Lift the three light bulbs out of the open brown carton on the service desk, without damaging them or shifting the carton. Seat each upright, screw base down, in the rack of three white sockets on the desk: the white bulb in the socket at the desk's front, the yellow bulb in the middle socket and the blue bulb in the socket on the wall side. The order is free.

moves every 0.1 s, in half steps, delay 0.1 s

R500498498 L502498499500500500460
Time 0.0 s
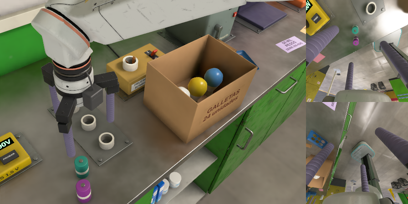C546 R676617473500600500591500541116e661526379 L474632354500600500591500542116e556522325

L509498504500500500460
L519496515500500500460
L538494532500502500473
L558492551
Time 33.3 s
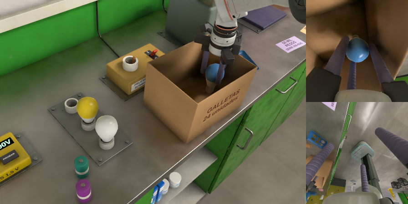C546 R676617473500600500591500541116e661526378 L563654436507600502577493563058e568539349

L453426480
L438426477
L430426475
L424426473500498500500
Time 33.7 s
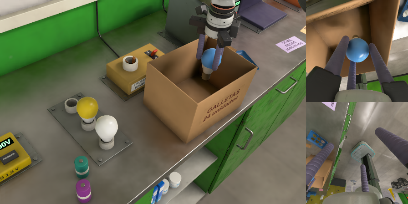C546 R676617473500600500591500541116e661526378 L553638432507600502577493563058e562532341

L423430471
L421434470500496502500
L416438471500494502500
L414444473500494500500
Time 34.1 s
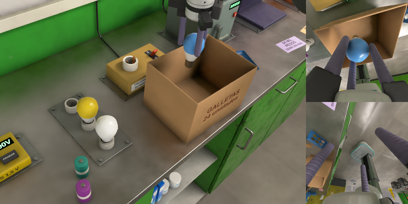C546 R676617473500600500591500541116e661526379 L535623426507600502575493565058e555528333

L408452472500494500500
L404464473500494500500
L401478474500494500500
L399498475
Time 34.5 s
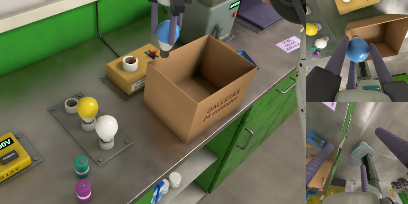C546 R676617473500600500591500541116e661526379 L515614421507600503572493569058e545529329

L400516478500496502500
L404534479500494502500
L410544482500494500500
L412554483500494500500
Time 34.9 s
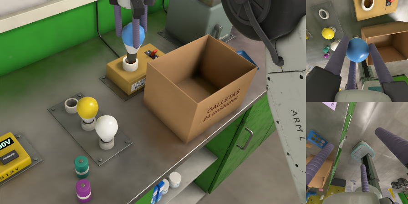C546 R676617473500600500591500541116e661526379 L490620416507600503569493572058e534536330

L416560482500494502500
L420562483501494502500
L422564483501494502500
L426568484
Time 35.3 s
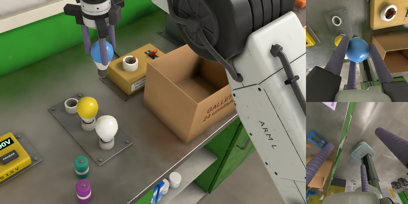C546 R676617473500600500591500541116e661526378 L474633413507600503566493574058e524547333

L432568485500496500500
L441560488
L453550489
L469538492501500502500
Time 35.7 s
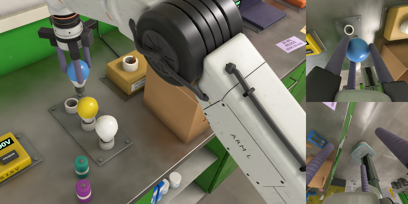C546 R676617473500600500591500541116e661526378 L459647411508600502565493576058e516559336

L481528493
L491518496
L497512497
hold
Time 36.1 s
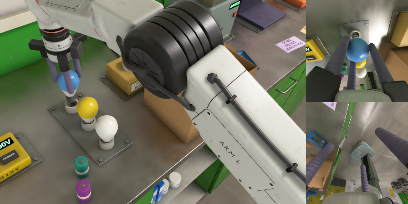C546 R676617473500600500591500541116e661526378 L455654410507600503565493576058e514563336

hold
hold
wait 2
L507496498
hold
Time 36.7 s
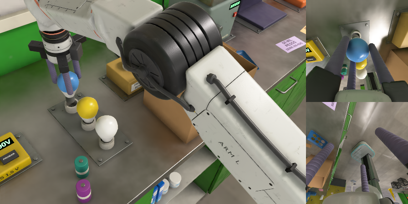C546 R676617473500600500591500541116e661526378 L455654410507600503565493576058e514563336

hold
hold
L502508499
L503518497
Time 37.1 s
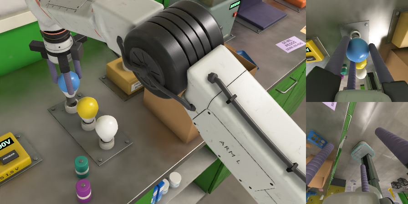C546 R676617473500600500591500541116e661526378 L455654410507600503565493576058e514563336

L503522497
L503520497
L503520497
L502518499
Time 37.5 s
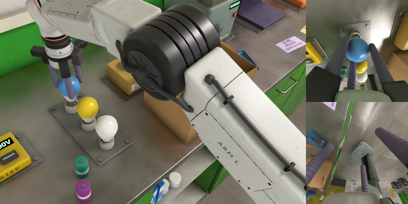C546 R676617473500600500591500541116e661526378 L455659410507600503565493576058e513565337

L502514499
L502510499
hold
hold
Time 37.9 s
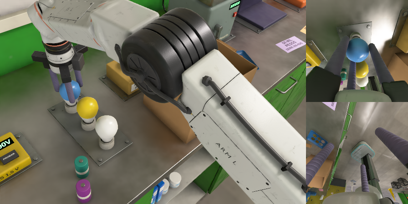C546 R676617473500600500591500541116e661526378 L455663410507600503565493576058e513566338

L503500497
hold
L503500497500500500524
hold
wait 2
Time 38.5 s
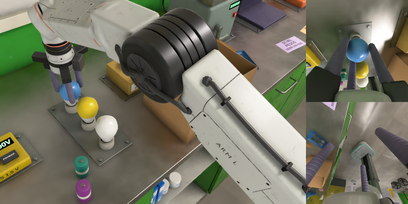C546 R676617473500600500591500541116e661526378 L455663410507600503565493576066e513566337

hold
L502496499
L502490499
L502478499
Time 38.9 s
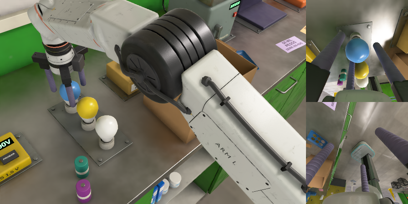C546 R676617473500600500591500541116e661526378 L455663410507600503565493576082e513566337

L501458496
L499438496
L499424496
L501420496
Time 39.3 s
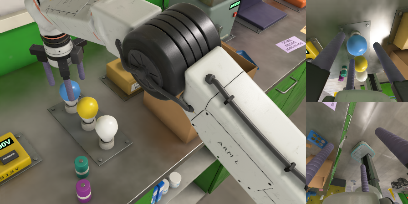C546 R676617473500600500591500541116e661526378 L454651409507600503565493576082e514562335

L500424498
L500438498
L501452496
L501464496
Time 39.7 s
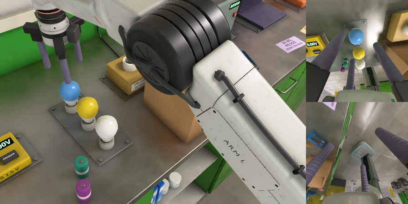C546 R676617473500600500591500541116e661526378 L454638409507600503565493576082e515558334

L503474497
L503482497
L503488497
hold
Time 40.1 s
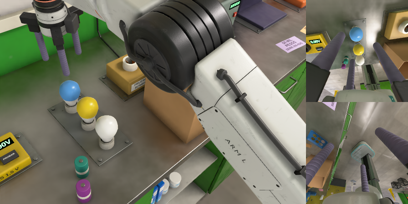C546 R676617473500600500591500541116e661526378 L454633409507600503565493576082e515557334

hold
hold
hold
hold
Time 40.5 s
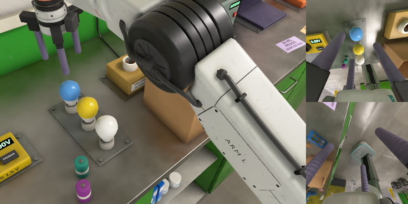C546 R676617473500600500591500541116e661526378 L454633409507600503565493576082e515557334

hold
hold
hold
hold
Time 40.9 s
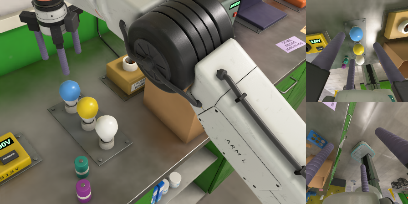C546 R676617473500600500591500541116e661526378 L454633409507600503565493576082e515557334

done
